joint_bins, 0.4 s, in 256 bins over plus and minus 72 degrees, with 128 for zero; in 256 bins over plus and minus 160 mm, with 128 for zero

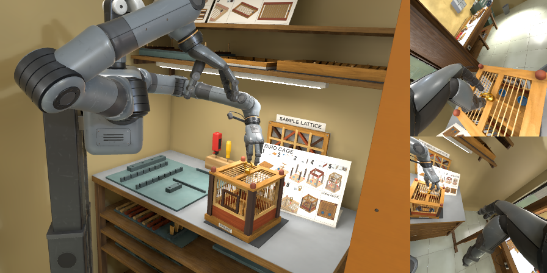R joints 98 139 -51 139 -58 81 -149, 301 -240 1441, 0 0 -100, 100 0 0, 96, tips 17 -13 122, 29 106 123, 6 107 125, -18 107 121. L joints 63 58 -63 96 109 -62 -50, 570 107 1124, 1 1 -100, 4 100 1, 30, tips 15 -30 124, 25 -61 125, 6 -91 125, -14 -43 56. Torso joints 857. Camera 94 -1092 1588, 22 93 -29, 98 -21 6

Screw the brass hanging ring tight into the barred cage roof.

128 127 129 128 128 128 129 255 128 128 128 128 128 128 128 128 128 128 128 128 122 143 118 158 65 155 233 74 128 126 128 128 128 128 128 128 128 128 128 128 128
